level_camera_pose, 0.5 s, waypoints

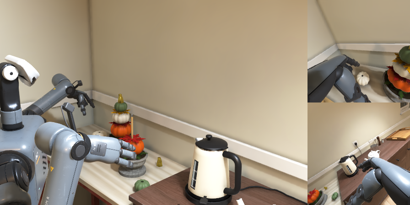R -114 430 943, 1 53 85, 99 10 -8, 96, tips 17 -13 122, 29 106 123, 6 107 125, -18 107 121. L -339 608 1834, 42 91 -6, -14 0 -99, 70, tips 17 13 122, 29 -104 124, 6 -44 75, -13 -40 66. Base. Camera 833, 0 29 96, 100 -1 0
R471607486501553585599510492096t500500500i500500500m500500500r500500500 L415652709542591494486500401070t500500500i500500500m500500500r500500500 B500500500

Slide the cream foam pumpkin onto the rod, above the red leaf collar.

R472608486 L415674727543590507516500401070i500499499
